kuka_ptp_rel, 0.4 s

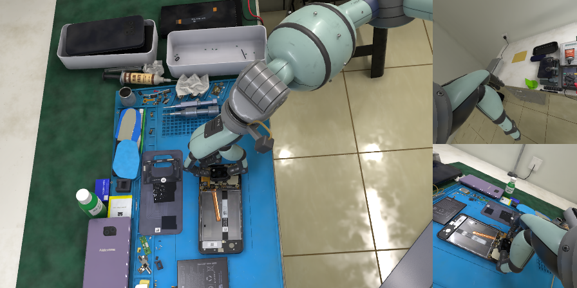R joints -24 62 33 108 51 -76 54, 421 -588 11, 7 22 -97, 66 -74 -12, 18, tips 17 24 106, 17 69 108, 6 45 62, -10 43 55. L joints 96 9 -66 79 55 -99 59, 626 -15 275, 0 0 -100, -100 0 0, 96, tips 15 12 123, 21 -106 124, 4 -106 125, -13 -107 122. Torso joints 259. Camera 644 -278 852, -28 -38 -88, -68 73 -10

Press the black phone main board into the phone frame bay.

R: PTP_REL {A1 -1.33, A2 -1.26, A3 0.28, A4 2.33, A5 -3.90, A6 1.72, A7 0.20}
R: GRIP(2.7)
